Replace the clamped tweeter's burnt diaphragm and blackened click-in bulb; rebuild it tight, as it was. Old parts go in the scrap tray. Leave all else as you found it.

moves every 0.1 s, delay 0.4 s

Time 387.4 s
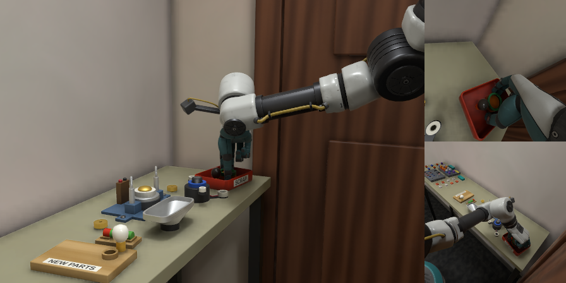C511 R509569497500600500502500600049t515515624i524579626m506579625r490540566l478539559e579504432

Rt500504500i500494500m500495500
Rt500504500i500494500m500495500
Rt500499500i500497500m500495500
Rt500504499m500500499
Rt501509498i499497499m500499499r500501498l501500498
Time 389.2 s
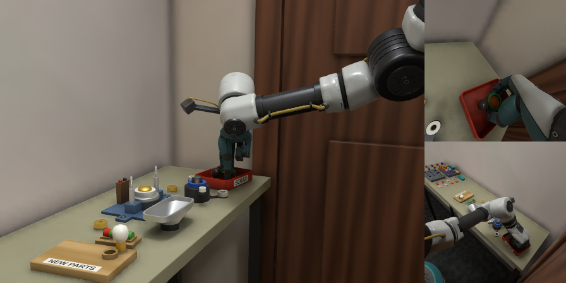C511 R509568497500600500502500600036t515521624i524571626m506572625r490541558l479541553e579504433

R499476496500498500500
R496475495500491500500r500502499
R494477493500485500500
R492480490500482500500
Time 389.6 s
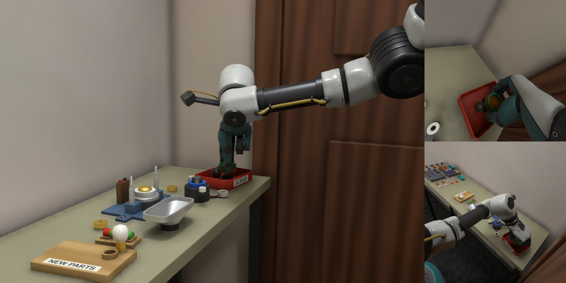C511 R509563497500600500502500600036t515521624i524571626m506572625r490542556l478541551e582503435

R490484487500481500500
R488487485500481500500
R486489485500481500500
R486491485500481500500
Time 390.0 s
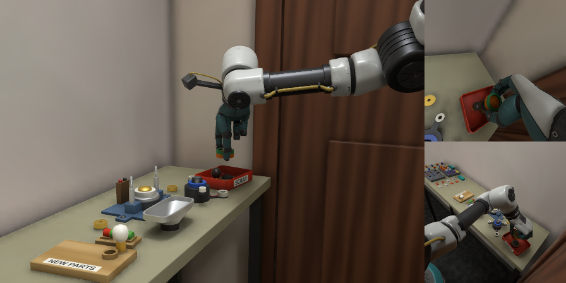C511 R507554494500600500485500599036t515521624i524571626m506572625r490543556l478542551e587500440

R486493484500481500500
R485494483500481500500
R485494483500481500500
R486494483499481500500
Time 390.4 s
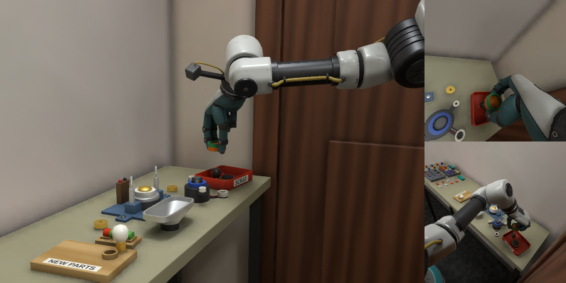C511 R502550488500600500458500591036t515521624i524571626m506572625r490543556l478542551e590499442

R486493484499482500500
R485493484500482501500
R485493484500481501500
R486494483500481500500
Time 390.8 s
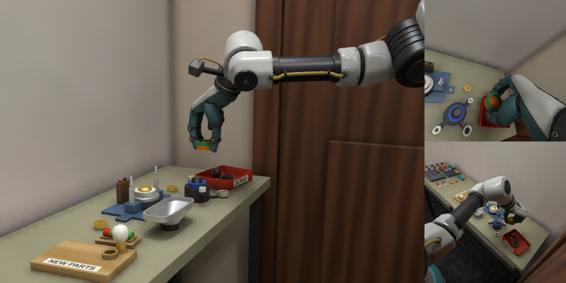C511 R496548482501600500435500576036t515521624i524571626m506572625r490543556l478542551e590499442

R486494484500481500500
R486495483500481500500
R485495483500482500500
R485496483500481500500
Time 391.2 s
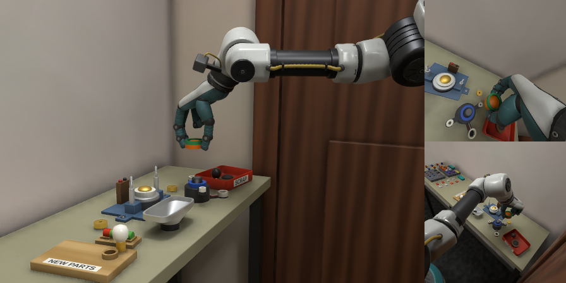C511 R489546475500600500417500556036t515521624i524571626m506572625r490543556l478542551e589498442

R485496483500481500500
R486497484500481500500
R486497483500481500500
R486498483500482501500
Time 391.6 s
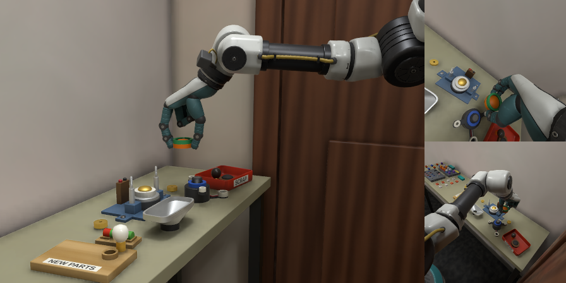C511 R483545468500600500405500531036t515521624i524571626m506572625r490543556l478542551e584499441

R486498483500482500500
R486500484500481500500i498493499
R486501484500481500500
R487505485500481500500
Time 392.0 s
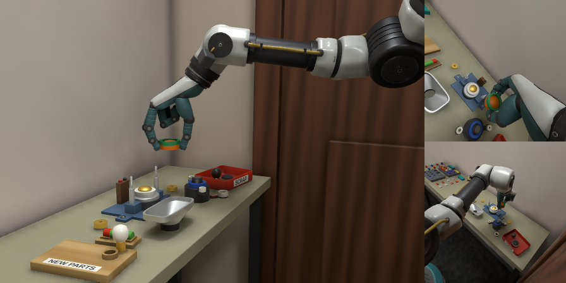C511 R477544462500600500400500505036t515521624i524571626m506572625r490543556l478542551e578499438

R488508486500482500500
R490513488500482500500
R493516490500484500500
R497520494500490500500
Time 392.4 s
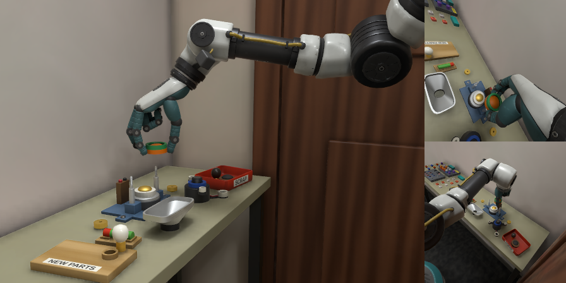C511 R471546456500600500402500478036t515521624i523571626m506571625r490543556l478542551e569498435

R499521496
R501517498
R501509499
R501503499
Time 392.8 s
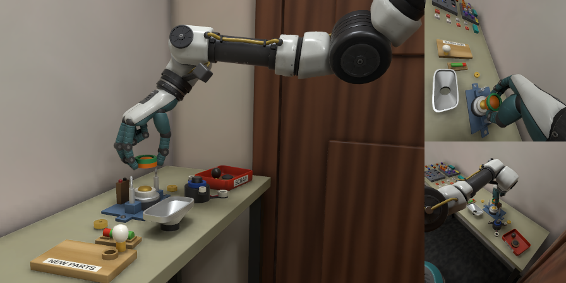C511 R468553452501600500409500458036t515520624i523571626m506571625r490543556l478542551e560497430

R501500499
hold
hold
hold
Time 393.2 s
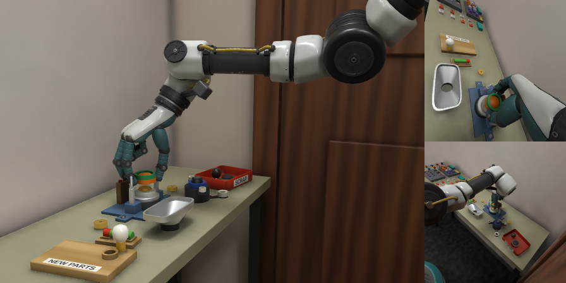C511 R467559452501600500410500457036t515520624i523571626m506571625r490543556l478542551e558497428

hold
R501499500
R501500500
R501501499
R501502499
R501502499
R501502499
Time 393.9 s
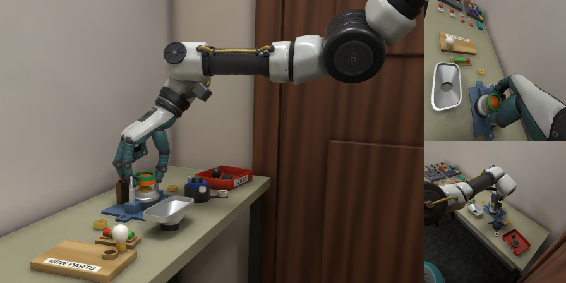C511 R467559452501600500410500457036t515520624i523571626m506571625r490543556l478542551e557497428

R502502499
R502502499
R501502498
R501501498
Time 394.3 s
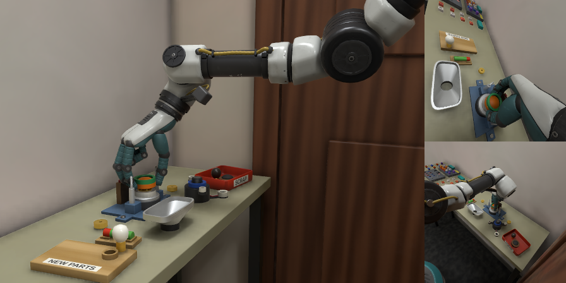C511 R467561452501600500410500457036t515520624i523571626m506571625r490543556l478542551e557496427

hold
hold
hold
hold
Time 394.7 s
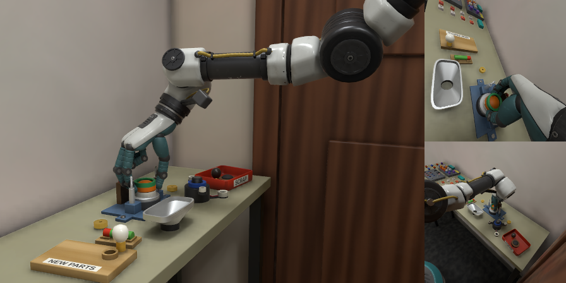C511 R467563452500600500410500457036t515521624i523571626m506571625r490543556l478542551e556496427

R502499499
hold
R502499500
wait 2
R502499499
Rt500507499i500495499m500496499
R502498499t500502500i500498500m500499500
Rt500499500i500501500m500501500
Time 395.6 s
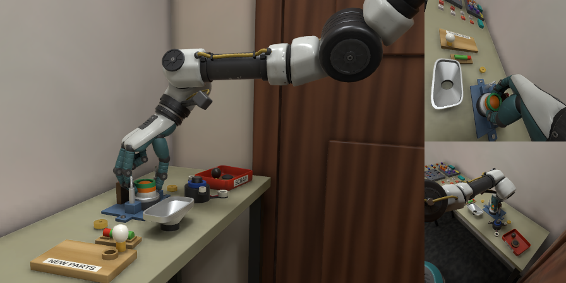C511 R467563452500600500410500457036t515521624i523571626m506571625r490543556l478542551e556496427

Rt500497500i500503500m500503500
R502498499t500495500i499505500m500505500
Rt500489500i500514499m500512500r500498504l500500503
Rt500492500m500511500l500499503
R500494499i500507499m500507500r500498507l501498506
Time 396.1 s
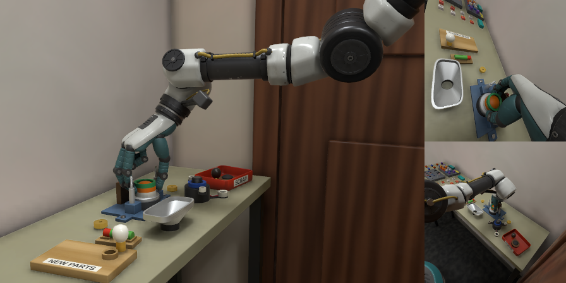C511 R467563452500600500410500457039t515519624i524573626m506573625r490543556l478542551e556496427

R500489498m500501500r500500504l500499504
R501482499i500498500r500500502l500500503
R502476499500502501500r500500502l500500502
R504467502500507501500r500500502
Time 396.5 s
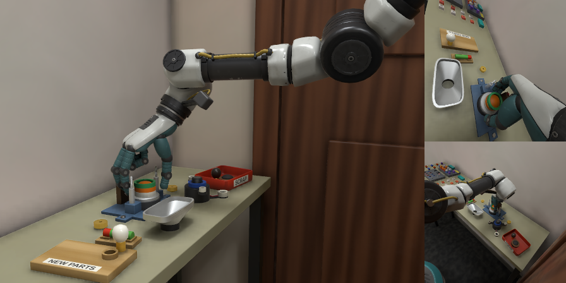C511 R468563452501600500410500457060t515510624i523586625m506585625r490541560l478540554e556496427

R509462504500512500500
R518465509500519500500r500500502l501500501
R527475513500525500500
R535486518500528500500
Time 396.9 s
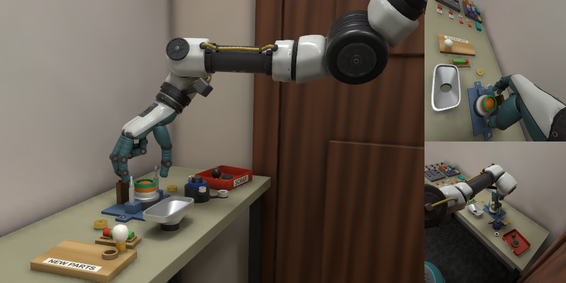C511 R468554452500600500408500461059t515510624i523584625m506584625r490541564l478540558e562498430

R538495520499530500500r500499501l500499501
R537505520499529500500
R532513517500528500500
R522522512500527500500
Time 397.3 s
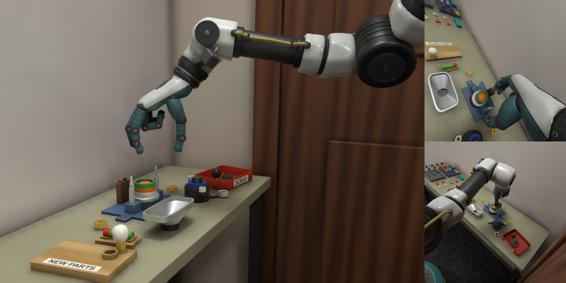C511 R478543458500600501400500493059t515510624i523584625m506584625r490541565l479540559e579498440

R513528506500525500500
R506526502500519500500
R502517500500512500500
R500507499500506500500
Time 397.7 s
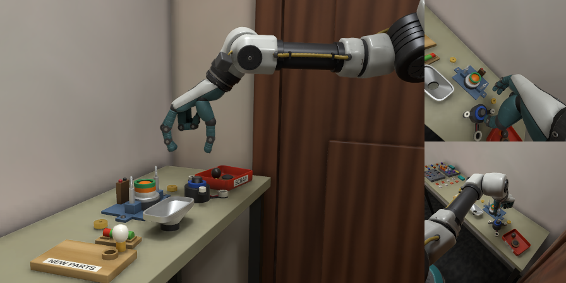C511 R491548466500600500405500532059t515510624i523584625m506584625r490540566l478539560e593498443

R500502499
hold
hold
hold
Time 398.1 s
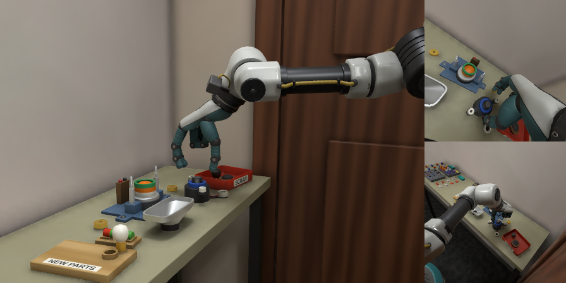C511 R492556466500600500414500551059t515510624i523584625m506584625r490540566l478539560e593504436

hold
hold
R499498498
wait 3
R500502499
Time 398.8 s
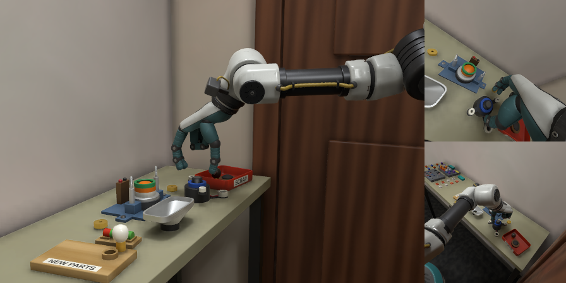C511 R492557466500600500414500551059t515510624i523584625m506584625r490540566l478539560e592504436

R501506498
R501513498
R501518499
R500519499
R500518499500501500500
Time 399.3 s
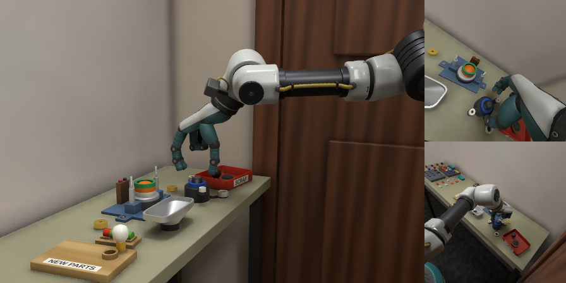C511 R492558466500600500414500551059t515510624i523584625m506584625r490540566l478539560e592505435

R501513499
R501508499500500500500
hold
hold
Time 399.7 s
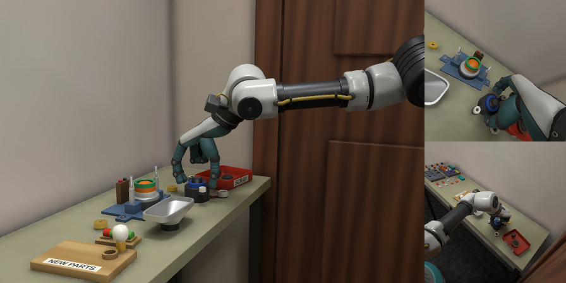C511 R492566466500600500414500551059t515510624i523584625m506584625r490540566l478539560e590507431

R500498499
hold
hold
Rt500505500i500495500m500495500
